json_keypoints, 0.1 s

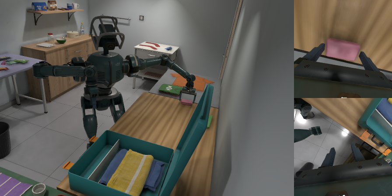R 430 -194 1003, 11 2 -99, 99 0 11, 50. L 248 671 815, 0 1 -100, -66 -75 -1, 110. Base. Camera 1575 -449 1646, -79 43 -45, 43 90 9
{"right": {"points": [416.7, -196.5, 1122.3, 395.6, -194.5, 999.1, 465.4, -194.3, 1007.2]}, "left": {"points": [247.1, 670.0, 935.0, 204.5, 622.3, 814.5, 290.7, 719.3, 815.6]}, "base": [0.0, 0.0, 0.000]}

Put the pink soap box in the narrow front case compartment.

{"left": {"points": [247.0, 670.0, 929.1, 204.4, 622.3, 808.5, 290.8, 719.3, 809.6]}, "base": [0.1, -0.1, 0.000]}
